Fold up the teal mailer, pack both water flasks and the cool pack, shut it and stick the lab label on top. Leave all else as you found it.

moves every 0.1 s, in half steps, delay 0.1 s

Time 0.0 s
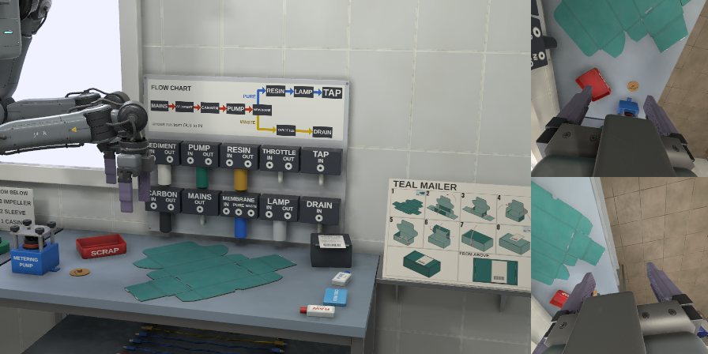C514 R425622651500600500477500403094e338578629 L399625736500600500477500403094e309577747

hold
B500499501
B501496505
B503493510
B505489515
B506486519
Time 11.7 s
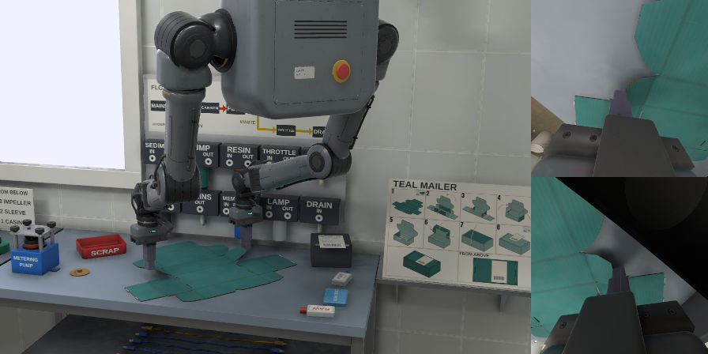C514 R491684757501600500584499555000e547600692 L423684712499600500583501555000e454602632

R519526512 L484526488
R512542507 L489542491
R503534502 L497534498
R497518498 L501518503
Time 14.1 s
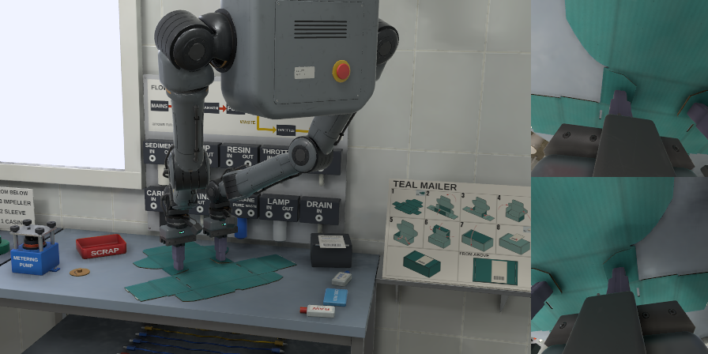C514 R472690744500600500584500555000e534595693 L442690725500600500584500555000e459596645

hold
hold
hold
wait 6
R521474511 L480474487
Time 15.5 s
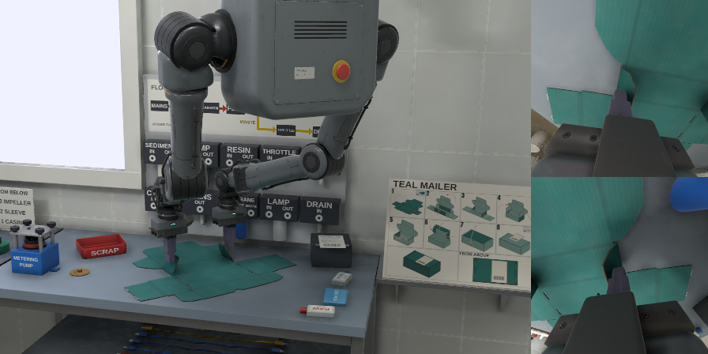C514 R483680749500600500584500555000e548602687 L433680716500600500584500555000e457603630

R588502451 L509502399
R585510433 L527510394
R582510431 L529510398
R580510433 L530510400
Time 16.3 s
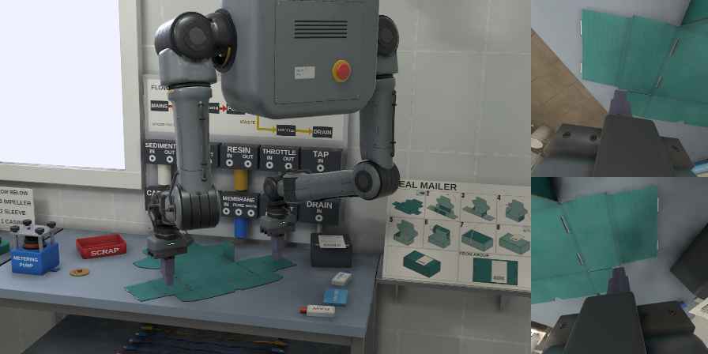C514 R517686724500600500584500555000e576605658 L442686675500600500584500555000e469605592

R506524490 L506524490
R498516503 L498514503
R497514501 L501514503
R489510491 L513510506
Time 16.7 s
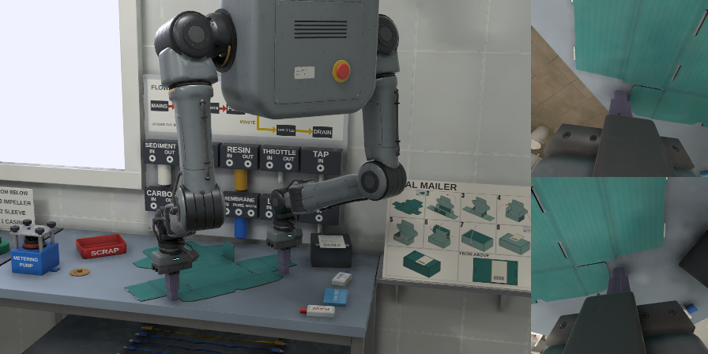C514 R519692722500600500584500555000e576605658 L444692672500600500584500555000e470605592

R480502487 L520502513
R480492487 L519492512
R491480492 L510480506
R488472493 L512472507
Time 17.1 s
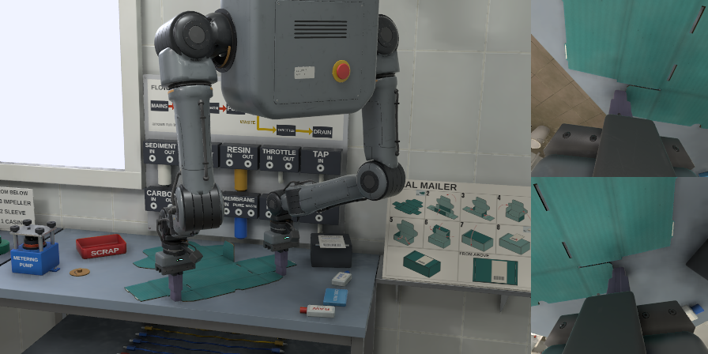C514 R517691720501600500584499554000e576605659 L446691673499600499583501555000e469605592

R486472491 L514472509
R485474490 L515476510
R488480490 L514478509
R500492500 L502490501
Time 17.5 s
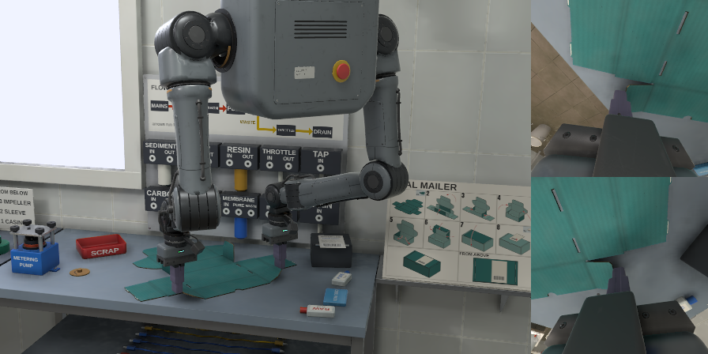C514 R516685719501600501584499555000e578605658 L447685674499600499583501555000e468605590

R514504509 L486504491
R517526511 L483526489
R510542506 L490542494
R503534502 L497534498
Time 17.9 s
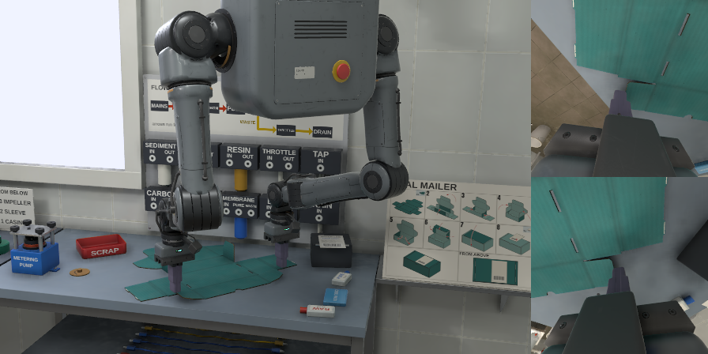C514 R518689720500600500584500555000e576605658 L445688673500600500584500555000e470605591

R497518501 L502518501
R493506496 L507506504
R490498494 L509498508
R488480493 L511480509
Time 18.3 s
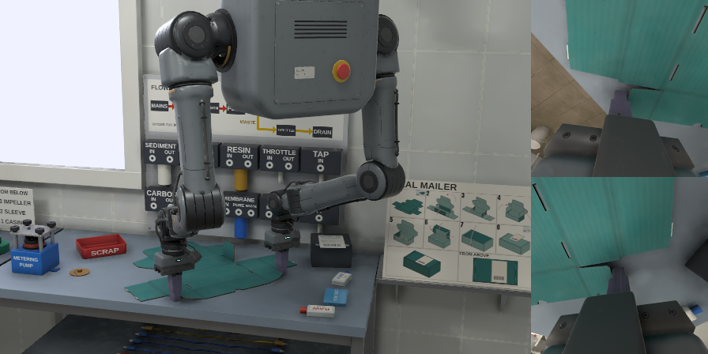C514 R517692720500600500584500555000e575605658 L446692673500600500584500555000e470605592

R485462490 L515462510
R481460488 L519458512
R481466485 L520466513
R477472483 L524472515
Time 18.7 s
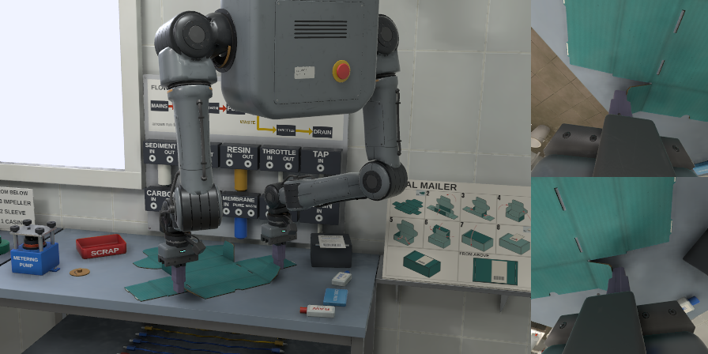C514 R514685718500600500584500555000e577605658 L449685675500600500584500555000e468605591

R471474482 L527474517
R468480480 L531478522
R466486479 L534486524
R463498477 L539498525
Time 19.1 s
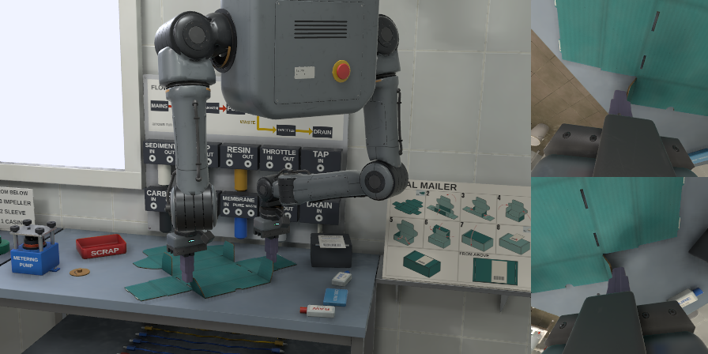C514 R508680714500600500584500555000e577605660 L455680680500600500584500555000e466605593

R459508474 L541508526
R461520475 L536520525
R468528480 L532530520
R476534485 L524534515
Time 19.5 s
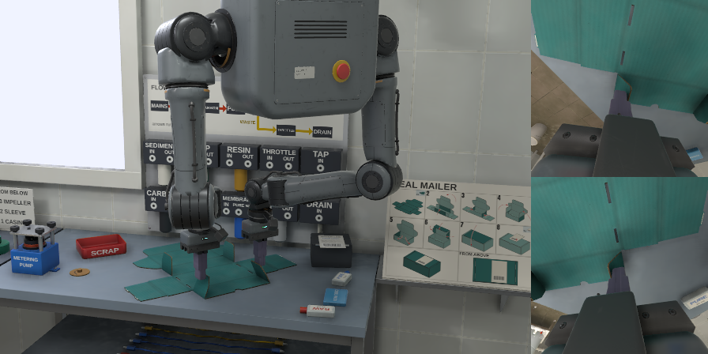C514 R500683709500600500584500555000e573606662 L463683685500600500583500555000e466606598

R484536488 L517534511
R491534492 L510534506
R496530495 L507530504
R498518499 L503518499
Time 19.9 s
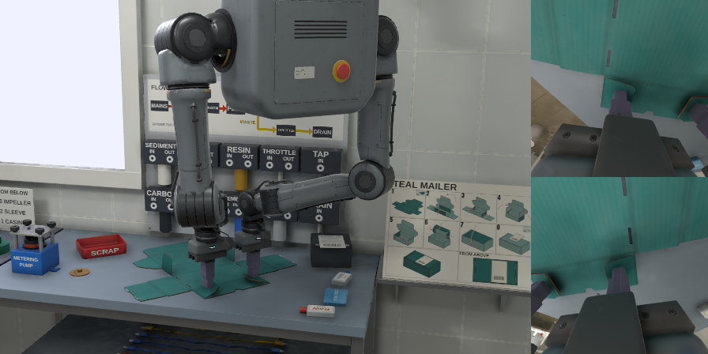C514 R497690707500600500584500555000e570606663 L466690687500600500584500555000e468606602

R498510499 L503510499
hold
hold
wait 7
R517474511 L484474488
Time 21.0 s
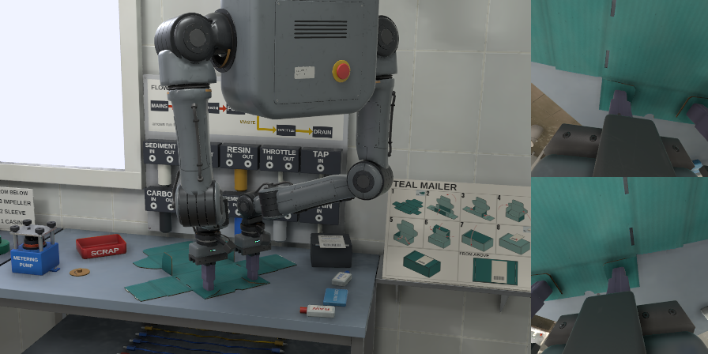C514 R497690707500600500584500555000e570606663 L467690687500600500584500555000e468606602

R536438522 L466440476
R546420529 L454422468
R546426529 L454424471
R530454519 L470452481
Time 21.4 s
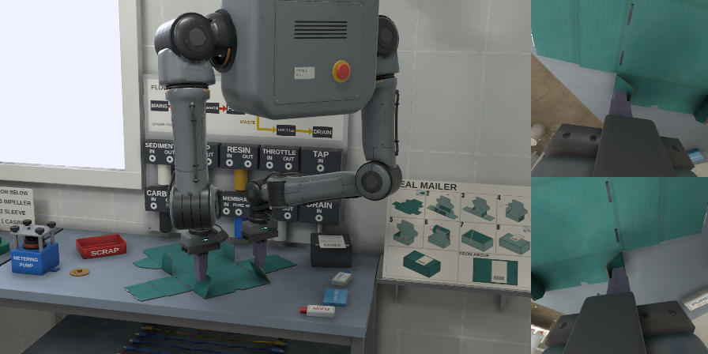C514 R504677711500600500584500555000e578605660 L459678682500600500584500555000e464605593

R510484506
hold
hold
hold
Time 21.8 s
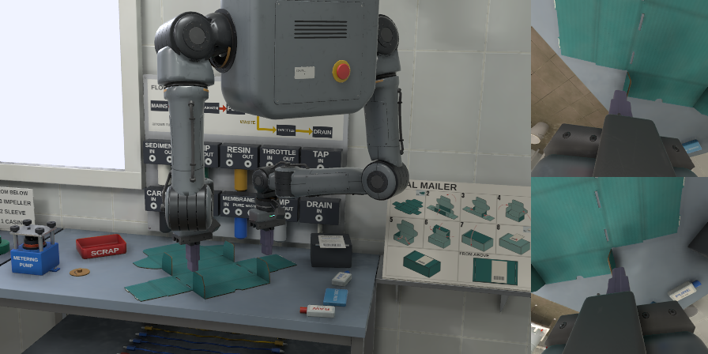C514 R506674713500600500584500555000e578605660 L457674680500600500584500555000e464605592

hold
R498500499500480500540 L500498526500528500540
R497500498500460500540 L500496552500554500540
R497500501500452500540 L502494565500562500540
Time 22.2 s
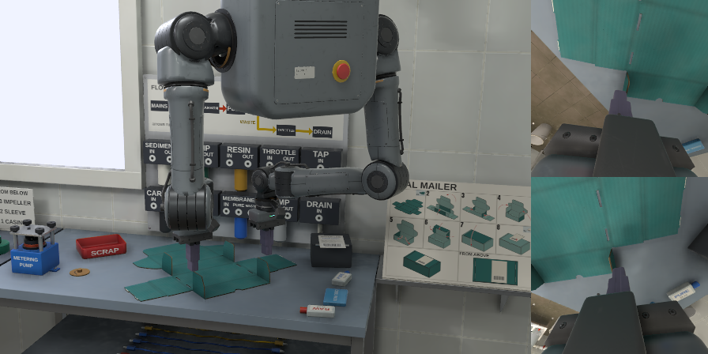C514 R506674712500600500577500563000e579605660 L457673684500600500591500542000e463606597

R498500499500452500540 L502494560500562500540
R498500496500452500540 L501494558500562500540
R498500496500452500540 L502494560500562500540
R498500499500452500540 L501496562500562500540
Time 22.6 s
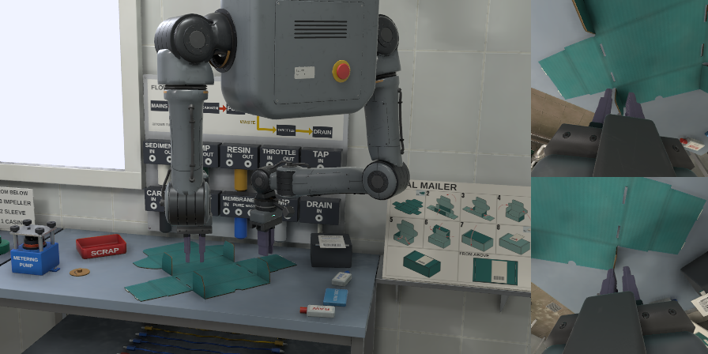C514 R506674712500600500549500587029e579605661 L457672698500600500600500496042e461606609

R498500499500452500540 L502496560500562500540
R498500496500452500500 L502494560500562500530
R498502496500452500500 L502494560501562498500
R497502498500454500500 L500496559501562498500
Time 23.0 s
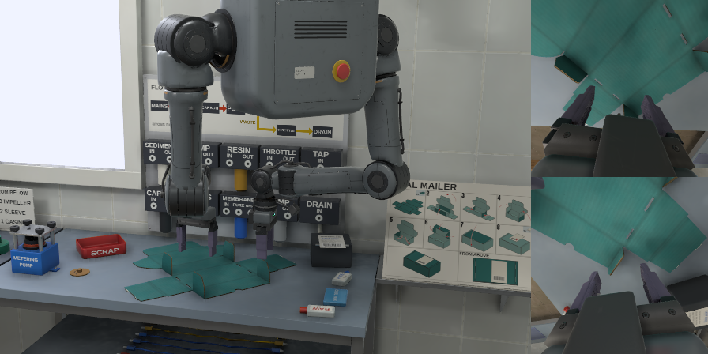C514 R505674711500600500514500599076e579605662 L457671711500600500587500450094e460604623

R497500498500454500500 L500504559500560500500
R498502496498452499500 L498530556500550500500
R498504496498452499500 L495558549500538500500
R496504495499452502500 L491582532500520500500
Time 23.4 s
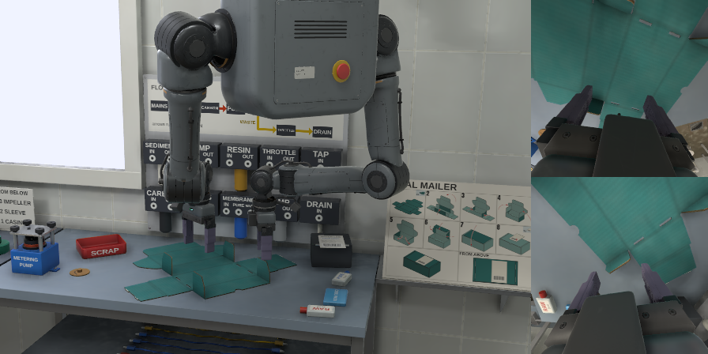C514 R505674711501600500478500598076e579605663 L457675724500600500559500419094e455599639

R498508496499454502500 L490588520500506500500
R500520496500464500500 L495566504
R499534497500474500500 L499536497
R499546497500486500500 L504524493
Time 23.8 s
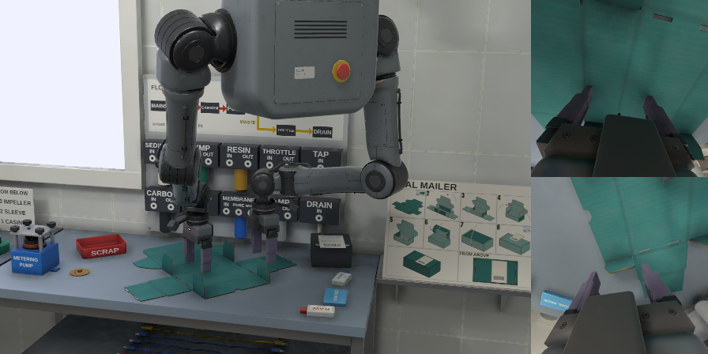C514 R504677710500600500449500586076e579605667 L456691727500600499554499416094e454594648

R501550498 L504522493
R504532500500500500500
R504512500
R501500498 L504522490
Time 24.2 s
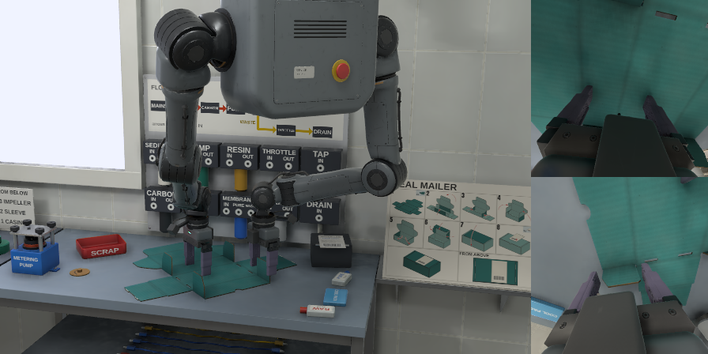C514 R504685710500600500446500584076e580605671 L456691727500600500554500416093e454594648

hold
hold
hold
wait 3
R498502506 L506524490
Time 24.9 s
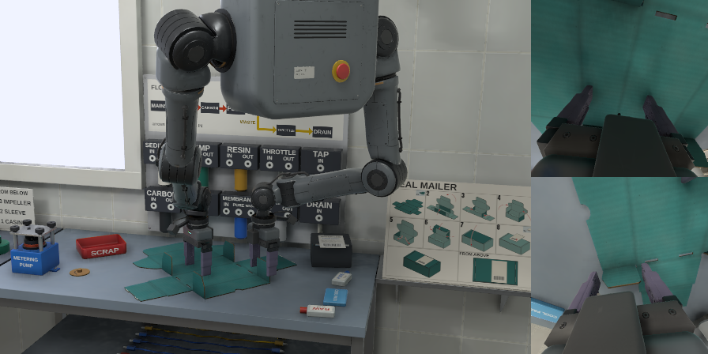C514 R504685710500600500446500584076e580605671 L456691727500600500554500416093e454594648

R494502513 L507524488
R493494515
R497484512
R492476516
